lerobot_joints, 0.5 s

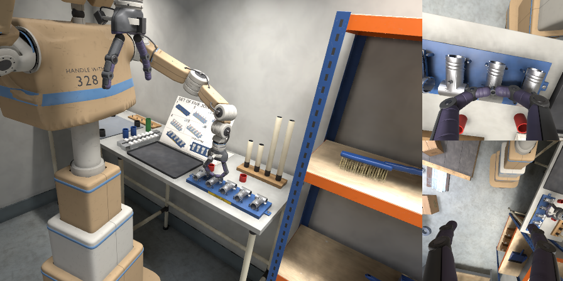R joints 149 12 -121 86 -84 58 61, 364 -188 541, 0 0 -100, 0 100 0, 126, tips 0 -74 146, 0 74 147. L joints 65 22 -92 47 -66 -9 113, 445 291 51, -1 0 -100, -100 3 1, 5, tips 0 12 129, 0 -10 130. Torso joints 697. Base. Camera 773 -701 670, -32 86 -39, 92 39 10
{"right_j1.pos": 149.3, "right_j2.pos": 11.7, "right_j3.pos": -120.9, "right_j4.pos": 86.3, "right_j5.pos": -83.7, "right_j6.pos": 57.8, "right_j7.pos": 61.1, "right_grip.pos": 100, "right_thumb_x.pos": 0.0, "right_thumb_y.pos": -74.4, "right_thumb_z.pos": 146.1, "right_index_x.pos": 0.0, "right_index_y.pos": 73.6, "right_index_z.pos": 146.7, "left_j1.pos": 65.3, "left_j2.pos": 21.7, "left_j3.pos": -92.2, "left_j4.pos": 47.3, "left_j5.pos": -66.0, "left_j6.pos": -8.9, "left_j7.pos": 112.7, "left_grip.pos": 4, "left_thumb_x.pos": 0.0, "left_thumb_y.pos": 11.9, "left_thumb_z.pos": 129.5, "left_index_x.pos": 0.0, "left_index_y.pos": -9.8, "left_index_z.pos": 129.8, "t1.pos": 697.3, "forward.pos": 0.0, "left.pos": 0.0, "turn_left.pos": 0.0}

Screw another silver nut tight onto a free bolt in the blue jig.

{"right_j1.pos": 149.3, "right_j2.pos": 11.7, "right_j3.pos": -120.9, "right_j4.pos": 86.2, "right_j5.pos": -83.7, "right_j6.pos": 57.8, "right_j7.pos": 61.0, "right_grip.pos": 100, "right_thumb_x.pos": 0.0, "right_thumb_y.pos": -74.4, "right_thumb_z.pos": 146.1, "right_index_x.pos": 0.0, "right_index_y.pos": 73.6, "right_index_z.pos": 146.8, "left_j1.pos": 64.8, "left_j2.pos": 21.0, "left_j3.pos": -92.5, "left_j4.pos": 45.8, "left_j5.pos": -65.2, "left_j6.pos": -8.6, "left_j7.pos": 111.9, "left_grip.pos": 0, "left_thumb_x.pos": 0.0, "left_thumb_y.pos": 7.7, "left_thumb_z.pos": 127.3, "left_index_x.pos": 0.0, "left_index_y.pos": -2.1, "left_index_z.pos": 125.9, "t1.pos": 697.3, "forward.pos": 0.0, "left.pos": 0.0, "turn_left.pos": 0.0}
